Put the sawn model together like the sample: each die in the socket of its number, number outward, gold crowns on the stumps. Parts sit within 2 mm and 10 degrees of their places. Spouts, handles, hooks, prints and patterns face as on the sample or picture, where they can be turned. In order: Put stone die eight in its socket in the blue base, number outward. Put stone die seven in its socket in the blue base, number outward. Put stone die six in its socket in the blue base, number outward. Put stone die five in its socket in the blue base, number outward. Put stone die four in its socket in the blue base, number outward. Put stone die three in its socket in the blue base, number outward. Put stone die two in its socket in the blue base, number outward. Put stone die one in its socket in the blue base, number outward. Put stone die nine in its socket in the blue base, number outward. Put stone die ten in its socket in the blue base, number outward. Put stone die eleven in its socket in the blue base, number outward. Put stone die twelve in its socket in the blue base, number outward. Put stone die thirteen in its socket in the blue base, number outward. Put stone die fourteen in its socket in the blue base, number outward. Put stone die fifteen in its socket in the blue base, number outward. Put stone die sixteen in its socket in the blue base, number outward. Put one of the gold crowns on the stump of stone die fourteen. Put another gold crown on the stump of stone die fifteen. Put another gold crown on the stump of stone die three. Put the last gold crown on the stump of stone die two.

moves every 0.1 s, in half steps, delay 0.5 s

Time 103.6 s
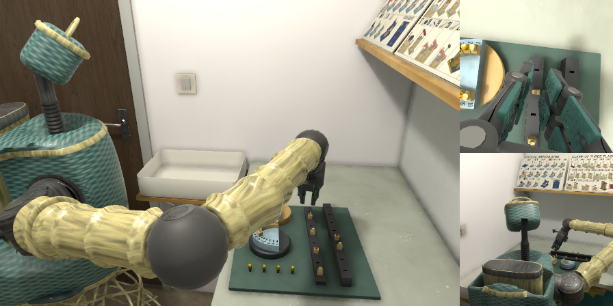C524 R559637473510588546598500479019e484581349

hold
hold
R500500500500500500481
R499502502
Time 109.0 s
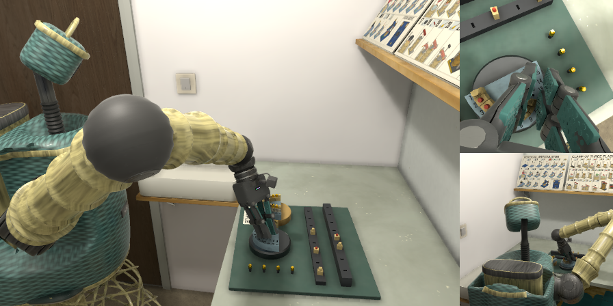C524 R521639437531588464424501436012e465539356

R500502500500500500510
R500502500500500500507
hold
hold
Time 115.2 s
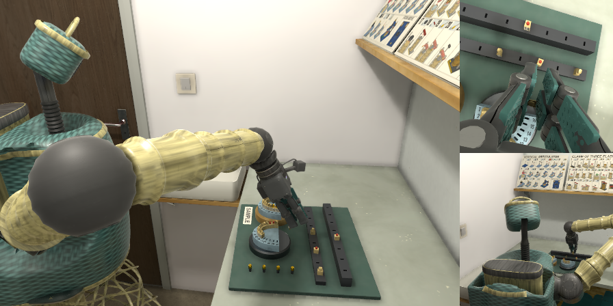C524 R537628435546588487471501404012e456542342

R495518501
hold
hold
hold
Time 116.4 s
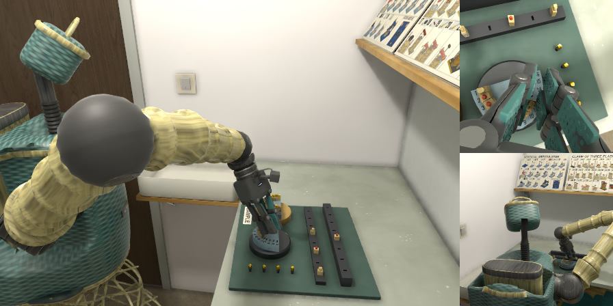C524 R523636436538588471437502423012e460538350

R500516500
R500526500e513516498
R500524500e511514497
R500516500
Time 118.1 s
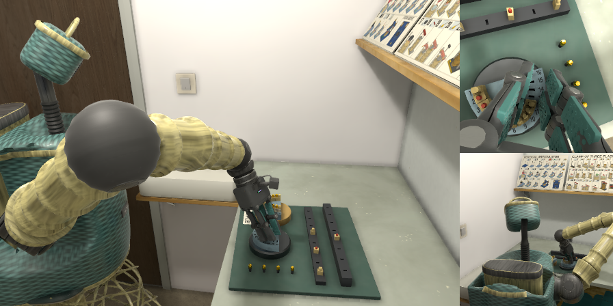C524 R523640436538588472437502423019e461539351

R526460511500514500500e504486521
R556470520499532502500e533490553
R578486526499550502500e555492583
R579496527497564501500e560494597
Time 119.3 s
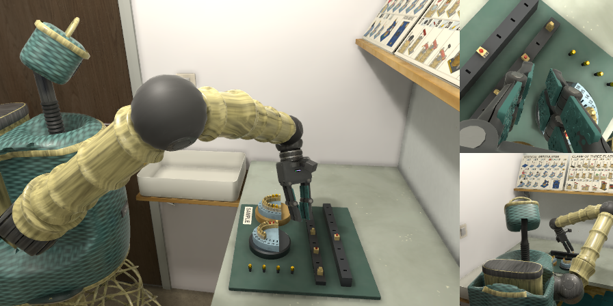C524 R549632445507588454401500486019e478538381

R500524500
hold
hold
hold
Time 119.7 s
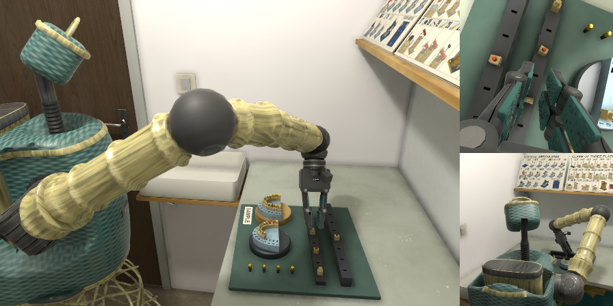C524 R556644447496588453400500510019e487547390

R497500501500500500481
R500502500
R500502500
hold
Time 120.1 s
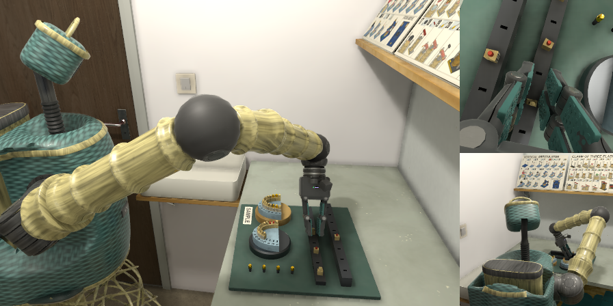C524 R557647447496588453400501510019e488548390

hold
hold
R500492500
R500480500
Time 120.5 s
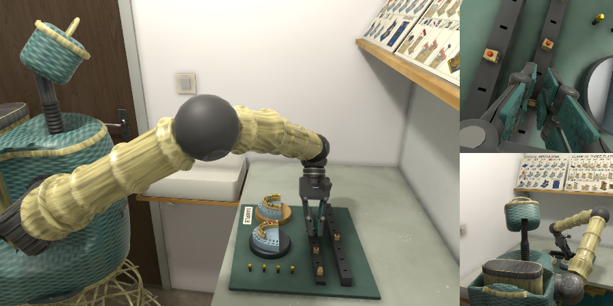C524 R556647447496588453400501510012e488548390

R497464501500498500500
R494450499500492500500e483478490
R482436491500472500500e468466469
R465432484500452500500e452456448
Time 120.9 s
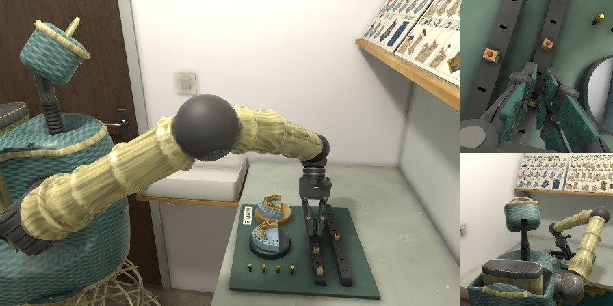C524 R556646447496588453400501510012e488548390

R450446479500438500500e444458431
R441466478500432500500e442470418
R439486477499430502500e443484409
R437494476499428502500e443494405
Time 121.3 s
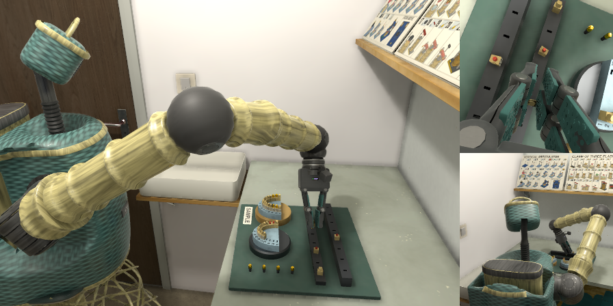C524 R555636447500588453400500500012e483542387

R435498477500432500500e442502404
R434500478502440501500e441510408
R438510479501454503500e452516424
R449518483499472502500e469514446
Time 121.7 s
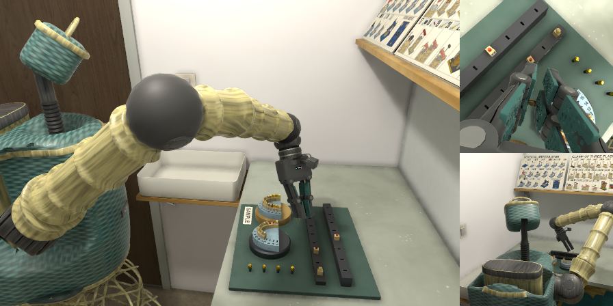C524 R543628442523588459412501452012e471535370

R470522491500486500500
R488522497
R496516500
R500506500499500502500
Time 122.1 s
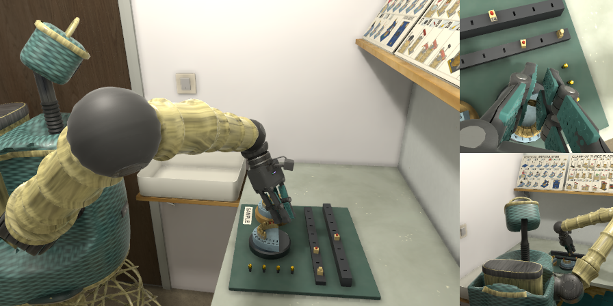C524 R529629437539588473442501419012e459537350

hold
hold
R500512500502502501500
R498524499504502500500
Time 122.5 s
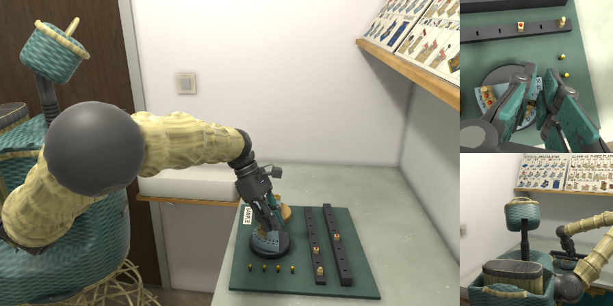C524 R525633436541588475447501415012e457539347

R498520499503502499500
R497510501
R498506503
R501508503
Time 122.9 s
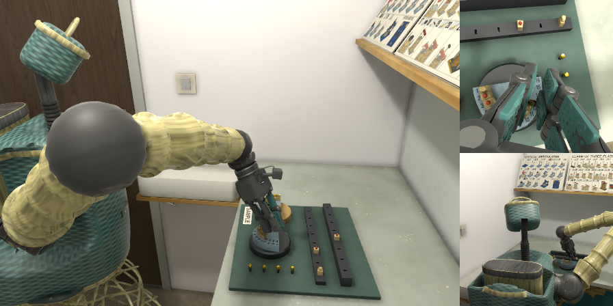C524 R525634436540588475447500415012e458539347

hold
R500502500
hold
hold
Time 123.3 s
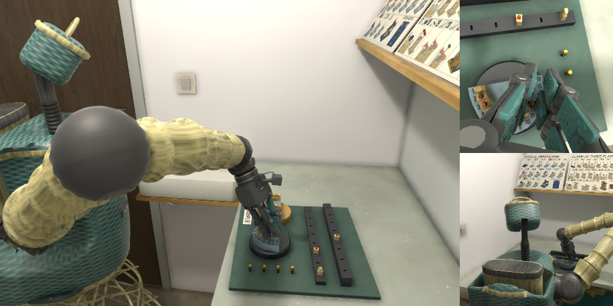C524 R524637436540588476446501416012e458540347

R500514500e508512498
R500526500
R500524500
R500516500
R500508500
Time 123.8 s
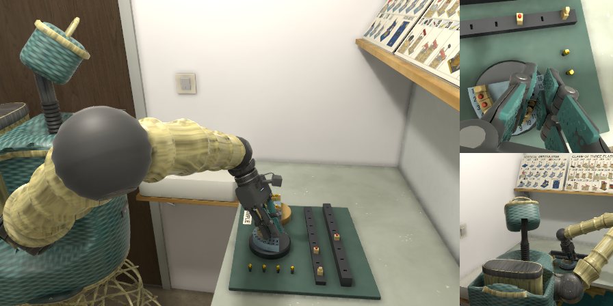C524 R525638436540588476446501416012e459540347

R500502500
hold
R500500500
hold
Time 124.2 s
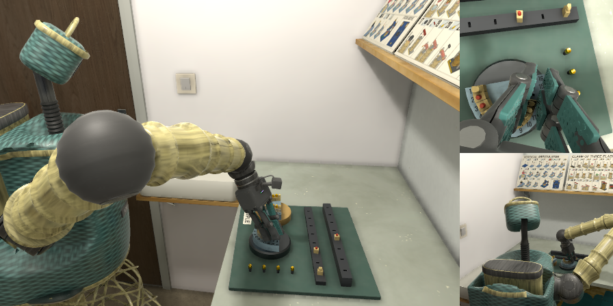C524 R525640436540588476446502416012e460542347

hold
R499500502500500500510
R499500502500500500507
hold
R500500500
R500496500
R500486500
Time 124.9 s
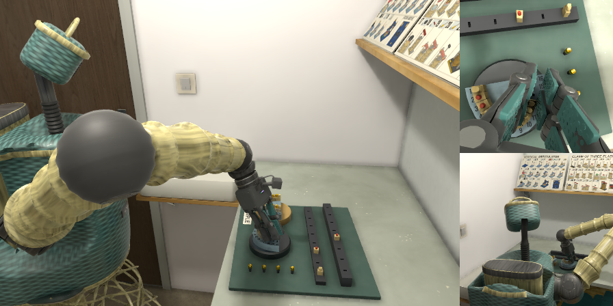C524 R525640436540588476446501416012e460541347

R502474501
R504464500e489492498
R525464501499512502500e503490511
R558470500499528502500e524490538
R581484502500542500500e541490560
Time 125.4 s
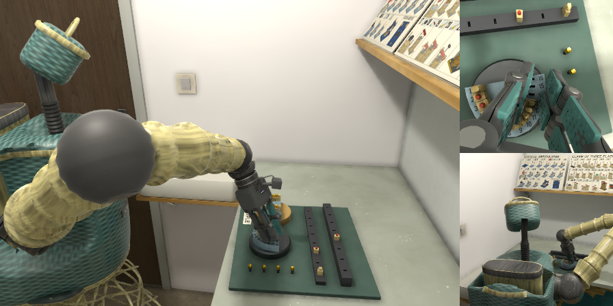C524 R525639436540588476446501416019e459541347

R586494501498556499500e550494575
R577498500498564499500e554498580
R573500503498568499500e554504580
R572500501498568499500e553510579
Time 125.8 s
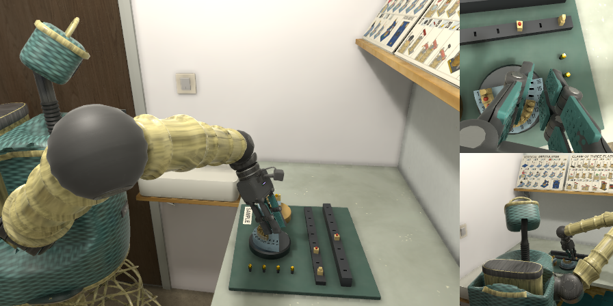C524 R528632435538589474441501419019e460539350

R574500501498566499500e554518577
R576506502498560499500e554528573
R579516506498554499500e553538570
R565532505498538499500e547542554
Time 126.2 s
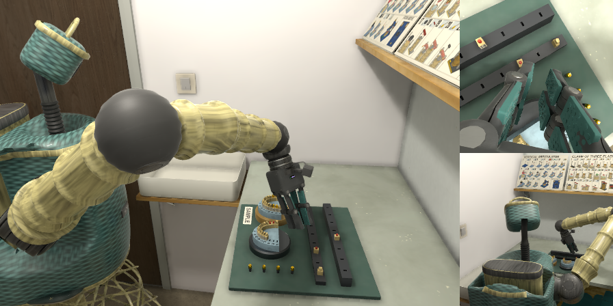C524 R546630435523589460413501451019e471538366

R541548502498520499500e534538532
R516550500499508497500e522528514
R503540499
R497522501
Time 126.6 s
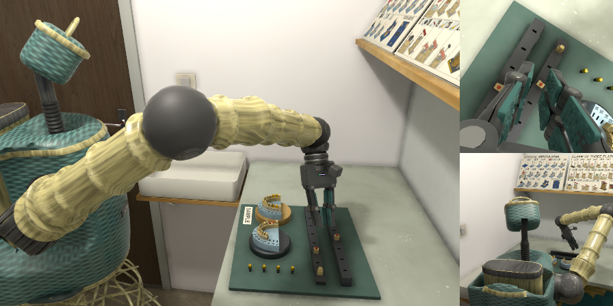C524 R562631435502589454400500497019e483544382

hold
R500500500
hold
hold
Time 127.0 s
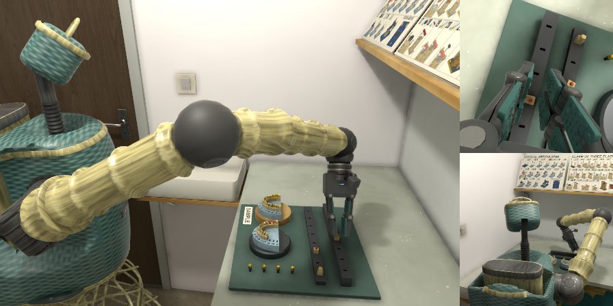C524 R570641436495588453401501512019e488551387

R500502500500500500481
hold
R500502500
hold
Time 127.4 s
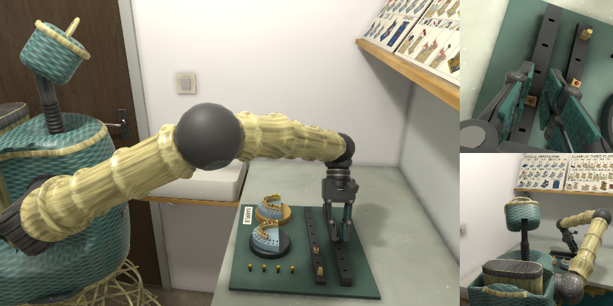C524 R570643436496588453401501511019e489551387

hold
hold
R499492502
R499480502
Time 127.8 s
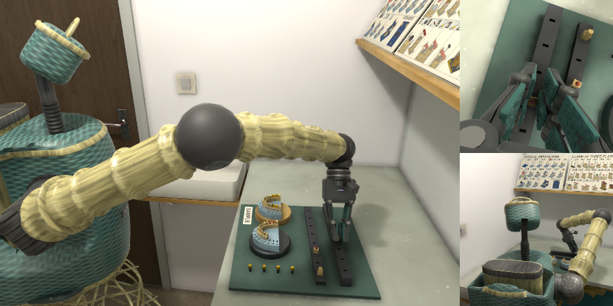C524 R570643436496588453401501512012e489551387

R497466501500498500500e492488498
R491454499500494500500e486482489
R472446497500478500500e470464472
R450444498500460500500e453452455
R434460497500444500500e446456439
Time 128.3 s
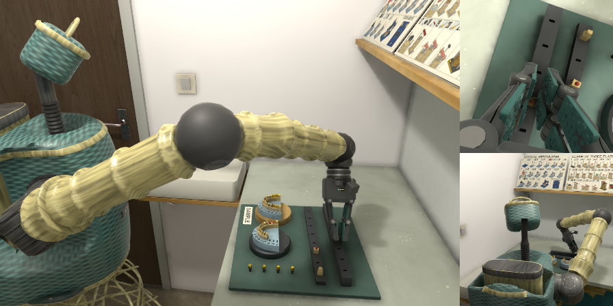C524 R570641436496588453401501511012e488550387

R432480496499436502500e445468429
R435494495501432503500e448480424
R434498500501430503500e447490421
R433498502502430501500e448496419
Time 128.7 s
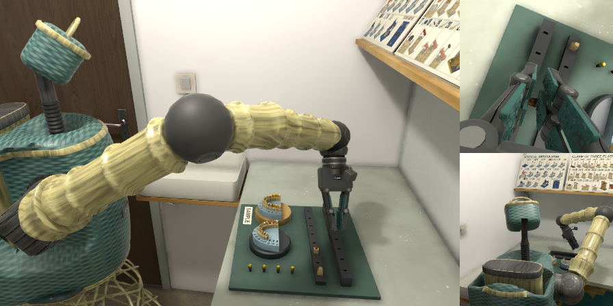C524 R564631436504588453400501495012e482543381

R432500501500432500500e448504417
R429500501500438500500e448510419
R427502500501446503500e450514425
R434510500501460503500e460512443
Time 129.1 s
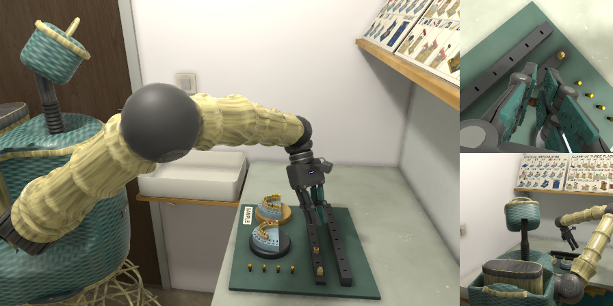C524 R550628435526588460415501447012e470538365

R449518499500474500500e475512461
R469524500500488500500
R488522500
R497514501501500503500
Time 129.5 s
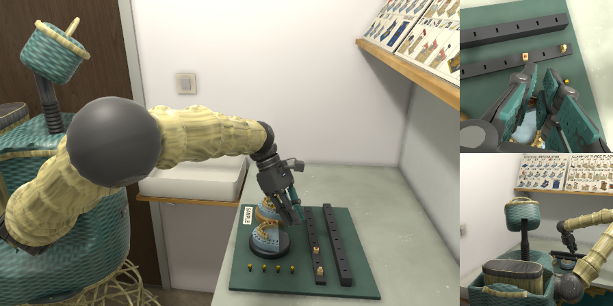C524 R534628435541588476449500414012e458539348

R500504500
hold
hold
R500512500
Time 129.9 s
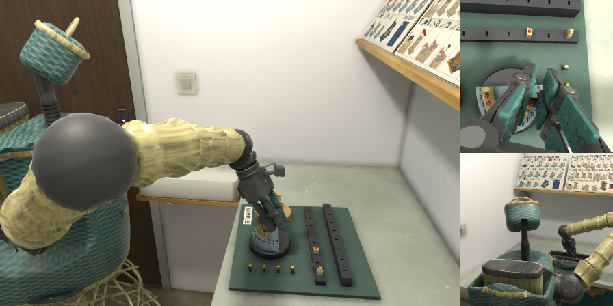C524 R527632435544588481460500408012e455541343

R500522500503498499500
R499520502
R497512501
R496508502
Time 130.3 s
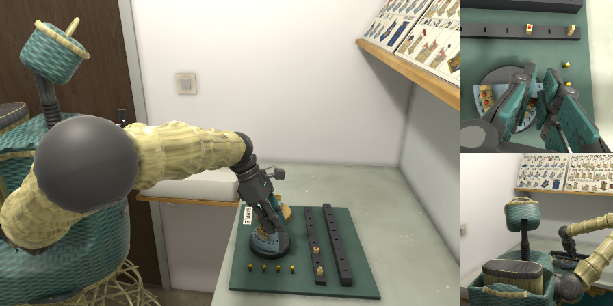C524 R527633435543588481460500408012e455542342

R499508502
hold
R500502500
hold
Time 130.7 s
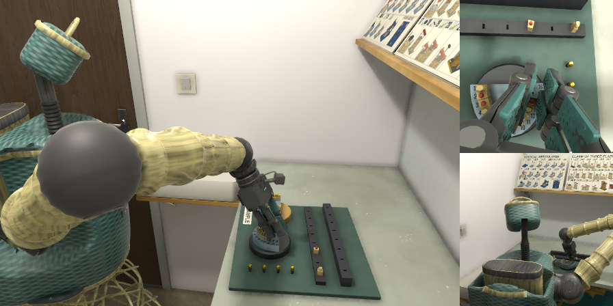C524 R527637435544588483461502408012e456543342

hold
R499510502e507510497
R499520502
R500516500
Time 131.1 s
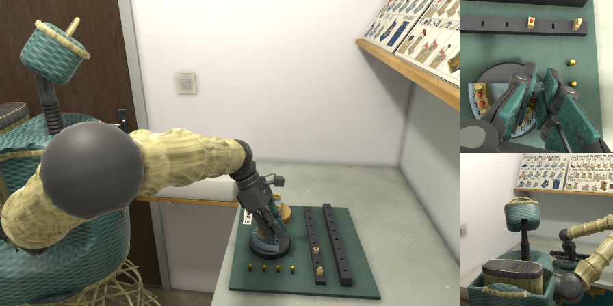C524 R527638435544588483461502408012e457543342

hold
R500506500
R500502500
hold
hold
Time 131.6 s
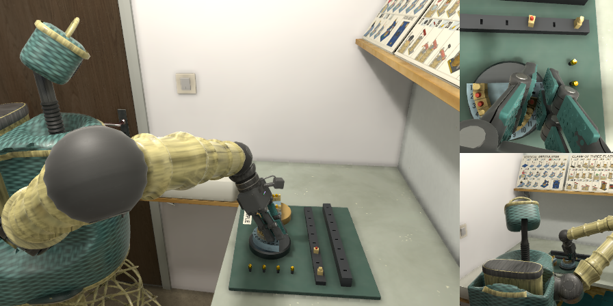C524 R527640435544588483461502408012e458545342

R500500500500500500510
R500500500500500500507
hold
hold
R499496502
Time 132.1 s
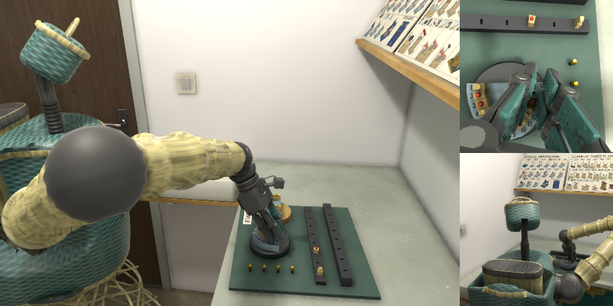C524 R527640435544588483461502408012e458545342

R499488502
R502476501
R503466499500498500500
R516466500500486500500e485502482
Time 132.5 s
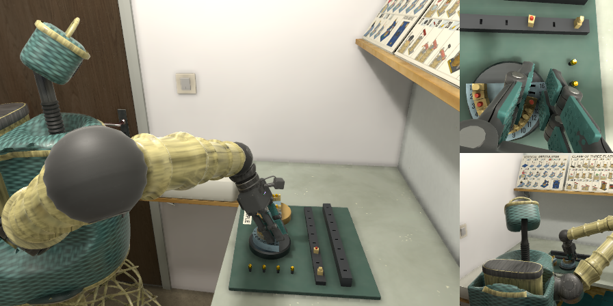C524 R527640435544588483461502408019e458545342

R539470498500464500500e485522467
R554480496500444500500e483536455
R555490498500432500500e486548449
R550496502500426500500e490554452
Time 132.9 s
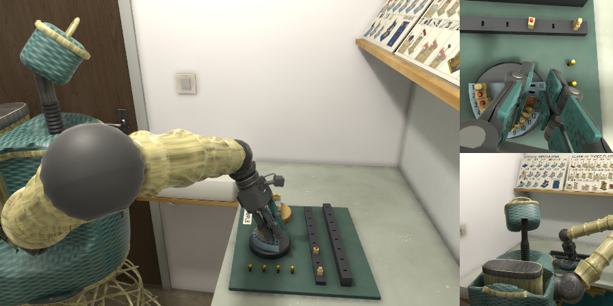C524 R527636435544588483461502408019e456543341

R545500504500426500500e492554455
R540502503501426498500e495554462
R537502501501428498500e501554468
R535504500501430498500e508556475
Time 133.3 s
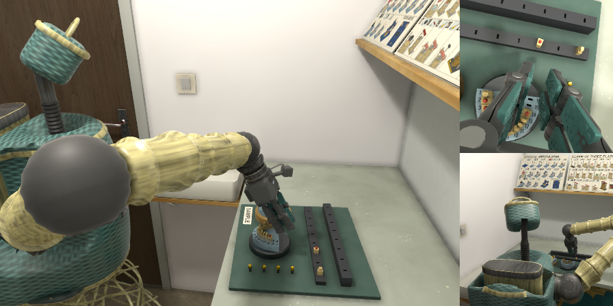C524 R535631435547588497490501400019e453549333

R534510502501432498500e517556484
R533514499501432498500e522556490
R532524498501434498500e530558497
R529536499501438498500e532558501
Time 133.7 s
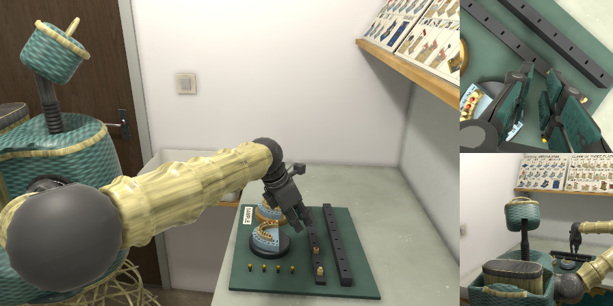C524 R544631435542589521544500410019e452561326

R521550501499454497500
R509556501499474497500
R502546501501488498500
R500532500
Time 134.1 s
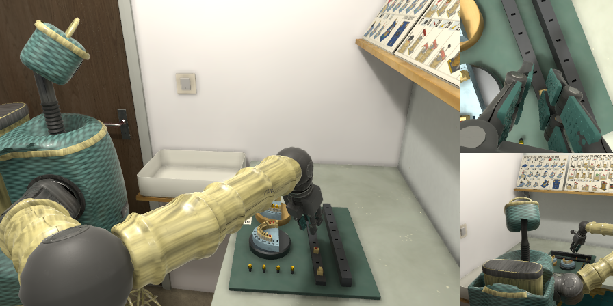C524 R552633434527588538582500442019e457572323

R500516500
hold
hold
hold
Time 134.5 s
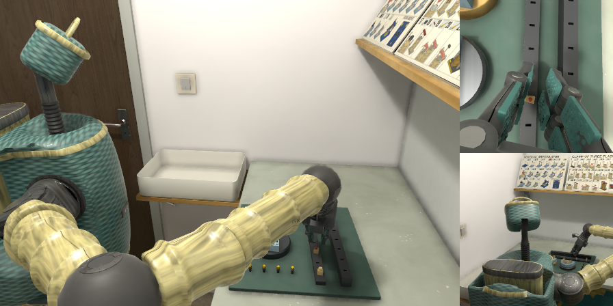C524 R555644434516588544595499468019e462580324

R499502502500500500481
hold
R499502502
hold
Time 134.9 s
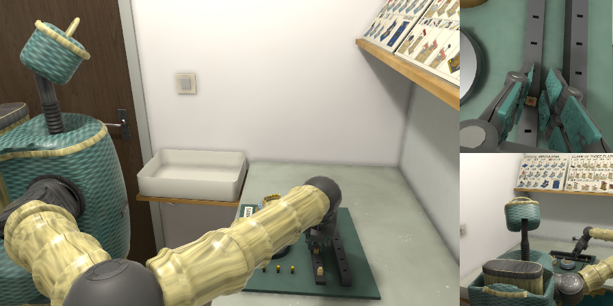C524 R555647434515588545595499469019e462581324

hold
R500492500
R500482500
R500468500498502499500e496490500
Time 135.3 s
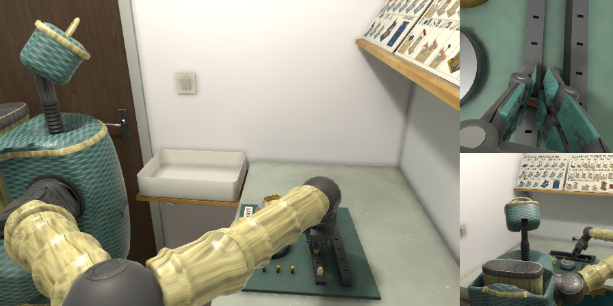C524 R555647434516588545595499469012e462581324

R499456502498510499500e493482500
R492444502500532500500e480462497
R485440502499552502500e471444498
R478448501500564500500e467436501
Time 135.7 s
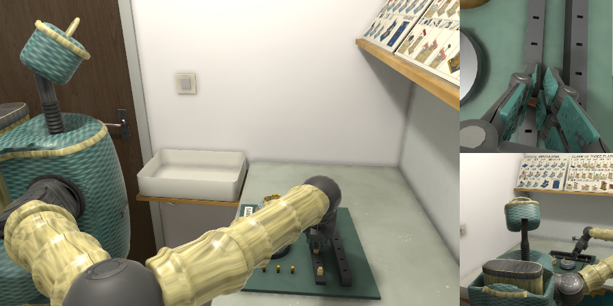C524 R555646434515588545595499469012e462580324

R475462503500568500500e471438506
R469476500500568500500e474436512
R465486500499568502500e481438519
R462490500499568502500e489442526
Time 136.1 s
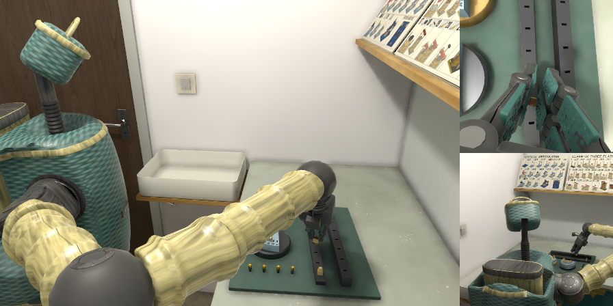C524 R554635434525588540586499449012e457573324

R461494499500572500500e495442535
R458498500500572500500e501442540
R451500500500570500500e505444545
R448504501499566502500e507448546
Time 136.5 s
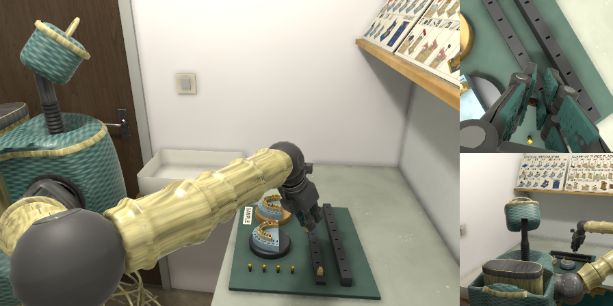C524 R548629434541588524551500414012e452560326

R451510503499550502500e509462538
R458518503499534502500e510476530
R476524502499518502500e511492516
R490522501499508502500
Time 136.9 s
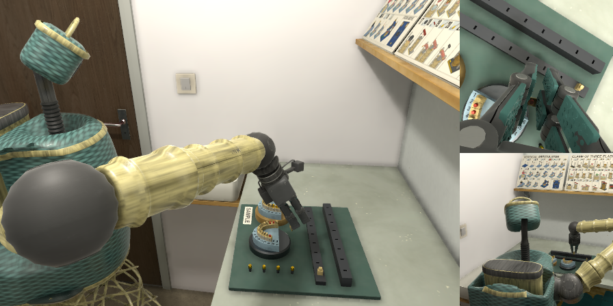C524 R538628434548588501501500400012e451548333

R496514502
R499504502
hold
hold
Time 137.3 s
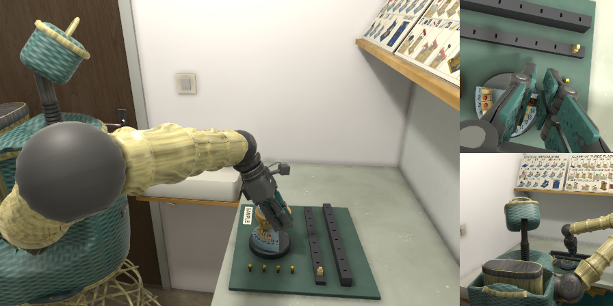C524 R530631434546588487474500404012e453542339

R500512500
R499522502501500498500
R499520502
R500512500
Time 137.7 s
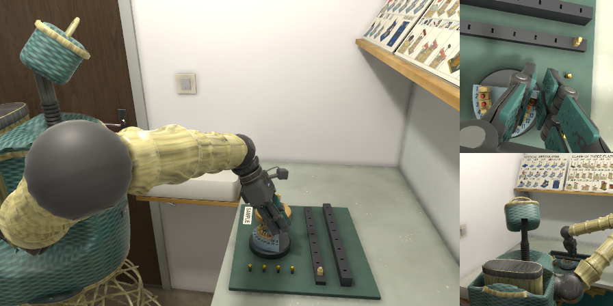C524 R529633435546588487472500404012e454542340

R498508499
R499508502
hold
hold
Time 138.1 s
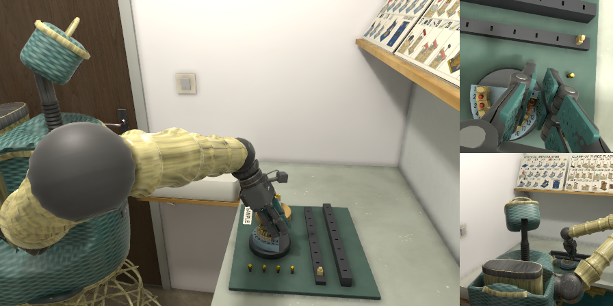C524 R529636435546588487472500404012e455543340

hold
R500512500
R500520500e510514499
R500518500
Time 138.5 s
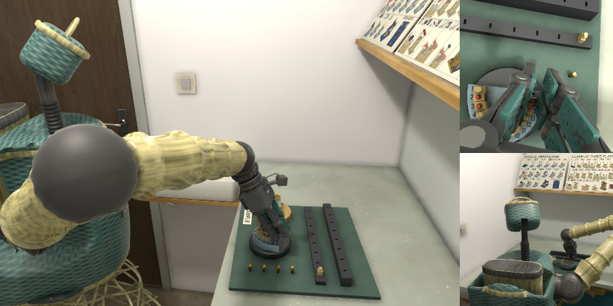C524 R529638435546588487473500404012e455543341

hold
R500506500
R500502500
hold
hold
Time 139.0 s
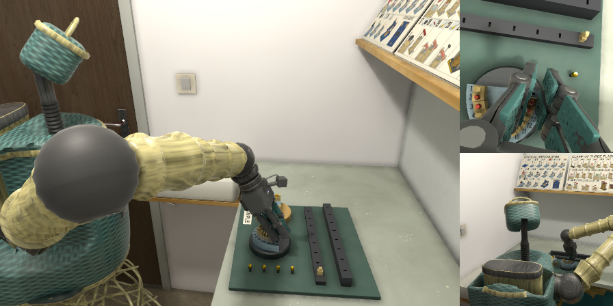C524 R529639435547588487472500404012e456545340

R500502500500500500510
R500502500500500500507
hold
hold
R499494502
